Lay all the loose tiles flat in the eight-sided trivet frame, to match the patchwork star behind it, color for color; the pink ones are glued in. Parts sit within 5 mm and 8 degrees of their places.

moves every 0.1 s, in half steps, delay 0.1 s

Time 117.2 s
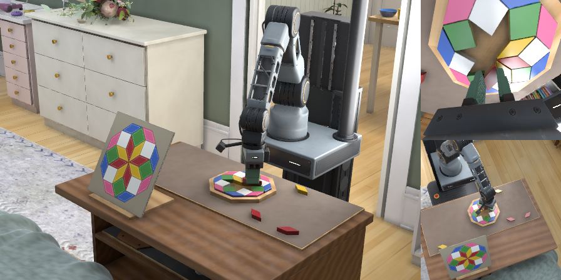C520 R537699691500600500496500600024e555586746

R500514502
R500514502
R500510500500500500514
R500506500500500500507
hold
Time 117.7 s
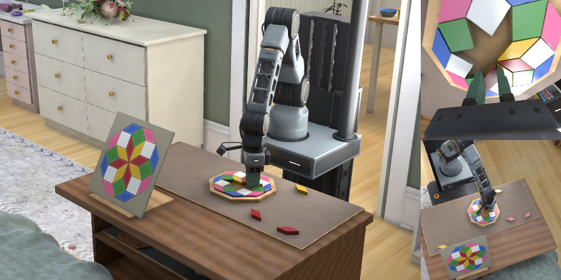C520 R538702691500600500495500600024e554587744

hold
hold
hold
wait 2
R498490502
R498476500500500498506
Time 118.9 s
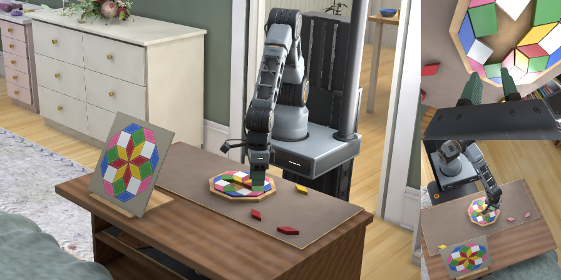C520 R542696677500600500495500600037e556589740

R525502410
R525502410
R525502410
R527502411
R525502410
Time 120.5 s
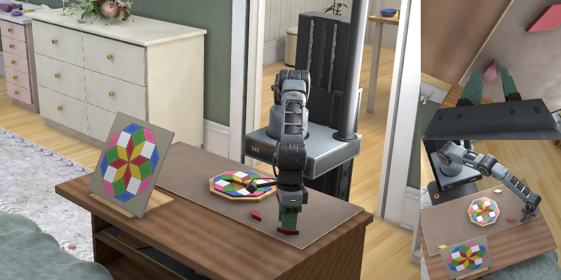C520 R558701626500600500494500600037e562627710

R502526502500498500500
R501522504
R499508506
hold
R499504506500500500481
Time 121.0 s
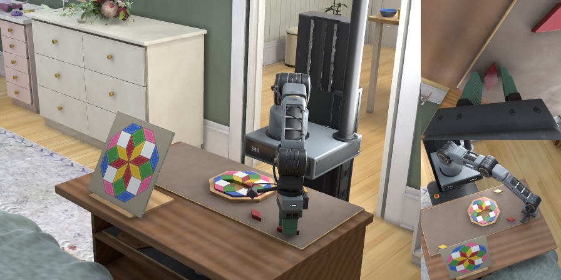C520 R558705626500600500493500600037e562629709

hold
hold
hold
hold
hold
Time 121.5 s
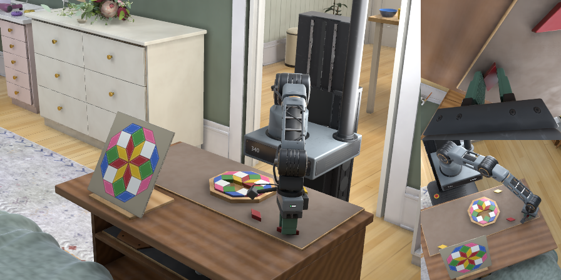C520 R558705626500600500493500600024e562629709

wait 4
R499500508
hold
R499500506
hold
hold
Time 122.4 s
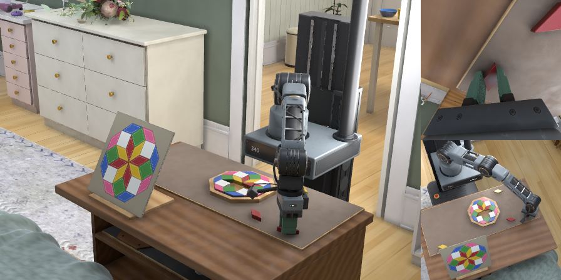C520 R558705626500600500493500600024e562629709

R499480508
R497460510
R489454525
R479464544
R466478566
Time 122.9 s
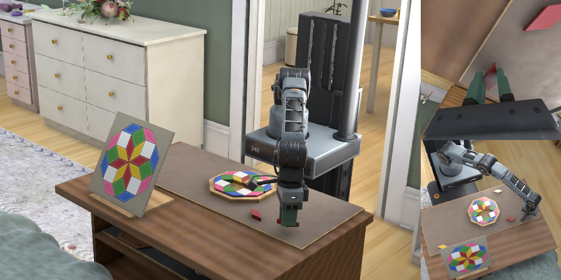C520 R557698628500600500493500600024e561619713

R458492581500502500500
R455500589
R457502589
R457502589
R455502589
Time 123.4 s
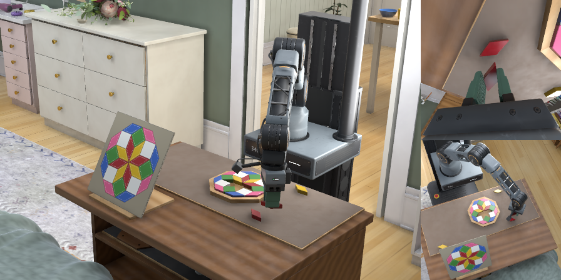C520 R546696650500600500494500600024e557601726

R453502591
R455502591
R455500589500502500500
R455502589
R455502589
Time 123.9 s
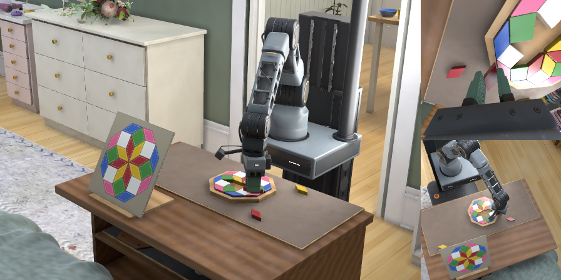C520 R534696673500600499495501600024e553590740

R455504587
R460508580
R465514568502502500500
R474516551
R482514532
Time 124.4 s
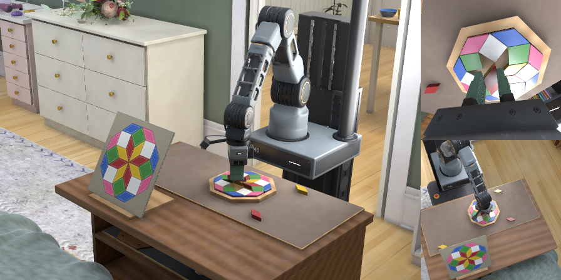C520 R524698694500600499496501600024e549586748

R490508517
R495504505
hold
hold
hold
hold
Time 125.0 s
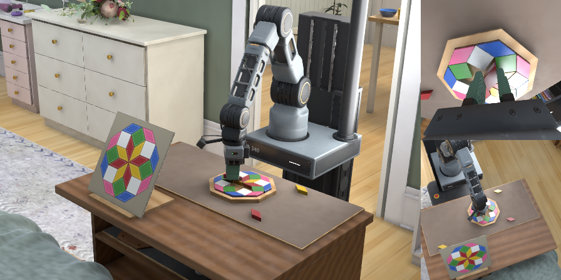C520 R522699696499600500496500600024e548586749

hold
R496502501
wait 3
R498504500
R498508500500502498500
R498514500
R498516502
R498514504
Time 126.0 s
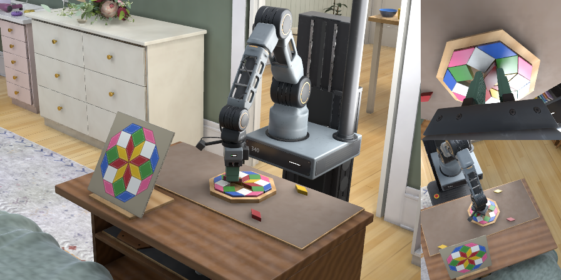C520 R522701696500600500497500600024e547587747

R498512504500500500515
R496508503500500500507
hold
hold
hold
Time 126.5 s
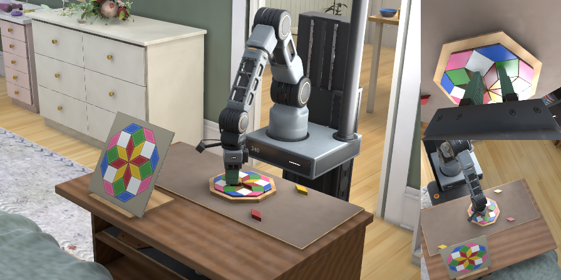C520 R522702697500600500497500600039e547588747

hold
hold
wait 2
R498488502
R496476503500500500506
R477472509500506500500
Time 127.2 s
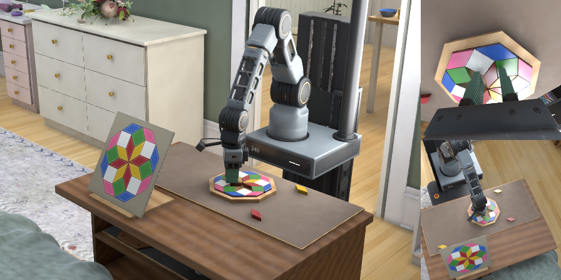C520 R522699697500600500497500600031e548586748

R454478516500512500500
R430488526500516500500
R415498534500520500500
R407504535500524500500
R405504535500524500500
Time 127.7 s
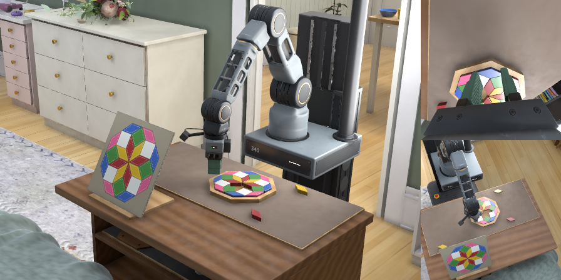C520 R504696703500600500513500599037e541587752

R405502535500524500500
R407502535500524500500
R407504533500524500500
R407504533502524500500
R407504535502524500500
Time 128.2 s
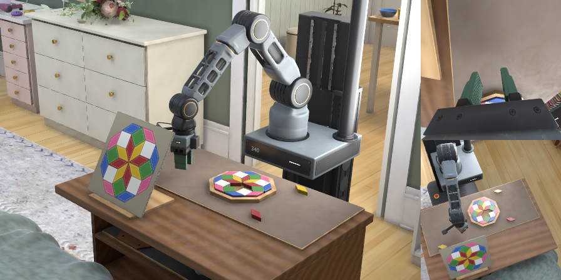C520 R479696711500600500535500594037e528594754

R407502535500522500500
R405502535500522500500
R407506533500524502500
R416514530500522502500
R428522525500518500500
